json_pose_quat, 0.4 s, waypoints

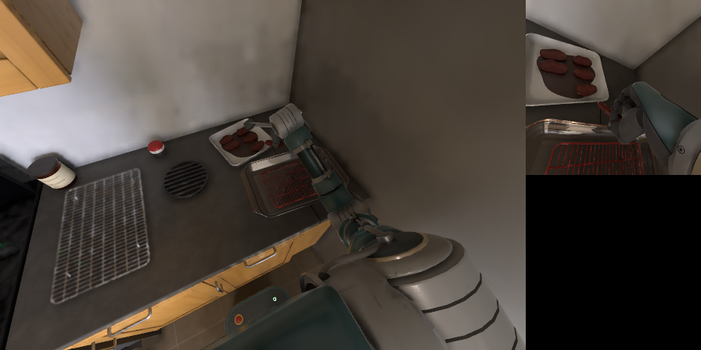R 568 -294 1025, 2 -1 -100, 91 -41 2, 0, tips 18 43 105, 19 56 108, 6 45 63, -10 43 56, -22 42 51. Base. Head -25 55. Camera 119 -35 1552, 52 -24 -82, -42 -91 0
{"arm": {"position": [0.568, -0.294, 1.025], "rotation": [0.009, 0.839, 0.544, 0.008], "gripper": 0.000, "thumb": [0.018, 0.043, 0.105], "index": [0.019, 0.056, 0.108], "middle": [0.006, 0.045, 0.063], "ring": [-0.010, 0.043, 0.056], "little": [-0.022, 0.042, 0.051]}, "base": [0.000, 0.000, 0.000], "head": [-0.437, 0.959]}

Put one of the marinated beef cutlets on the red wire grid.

{"arm": {"position": [0.490, -0.435, 1.007], "rotation": [0.005, 0.935, 0.355, -0.001], "thumb": [0.019, 0.047, 0.103], "index": [0.020, 0.052, 0.105], "ring": [-0.011, 0.043, 0.056], "little": [-0.021, 0.042, 0.051]}, "head": [-0.436, 0.959]}
